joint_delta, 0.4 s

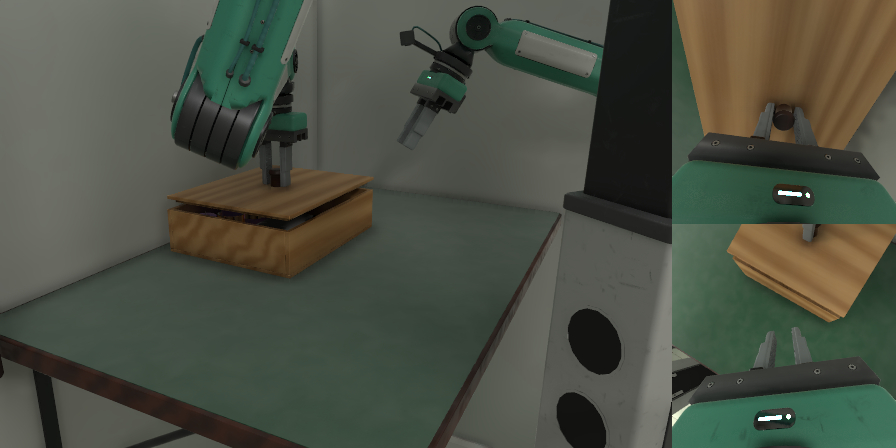R joints 13 26 -52 122 35 -78 -15, 378 -3 197, 13 49 -86, 97 -24 1, 24. L joints 16 18 -29 95 25 -100 156, 518 190 117, 0 -1 -100, 80 59 -1, 29. Torso joints 841. Base. Camera -481 544 371, 86 -41 -31, -43 -90 1

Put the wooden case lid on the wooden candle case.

L495499499492492513501471 B500500500
